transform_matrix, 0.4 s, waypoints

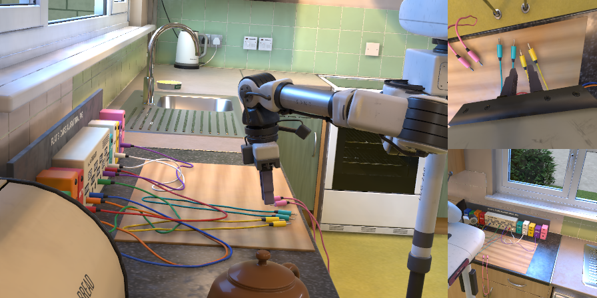R 550 94 62, -17 -1 -99, -6 100 0, 22. Base. Camera 705 1407 456, -4 -97 -22, -100 3 7
matrix: -0.985 -0.056 -0.165 0.550 -0.055 0.998 -0.007 0.094 0.165 0.002 -0.986 0.062; gripper: 0.022
base: 0.000 0.000 0.000

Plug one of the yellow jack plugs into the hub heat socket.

matrix: -0.883 -0.107 -0.457 0.545 -0.098 0.994 -0.044 0.098 0.459 0.006 -0.889 0.021; gripper: 0.019
